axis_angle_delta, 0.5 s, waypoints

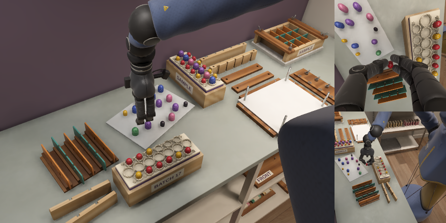R 692 152 160, 1 0 -100, -99 -13 -1, 6, tips 0 -16 177, 15 9 177, -15 16 179. Camera -24 235 866, 70 -16 -69, -18 -98 4

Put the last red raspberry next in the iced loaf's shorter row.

position: -5.0 -2.6 0.0; rotation: -0.01 0.00 1.00 30.4; gripper: 0.0; thumb: 0.0 0.3 -0.1; index: 0.0 0.0 0.0; middle: 0.0 -0.3 -0.1
